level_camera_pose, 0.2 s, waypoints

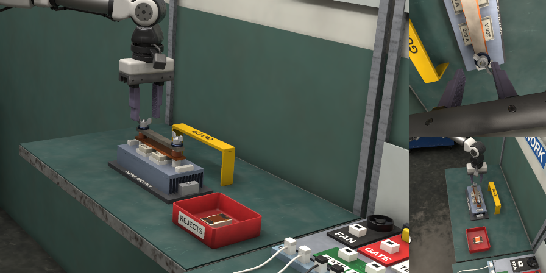R -108 404 1433, 0 100 0, -82 0 -58, 42. Camera 1310, 2 30 95, 100 -5 0
R473601608500600500418500442042

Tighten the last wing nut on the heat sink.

R473601612500600500419500442042
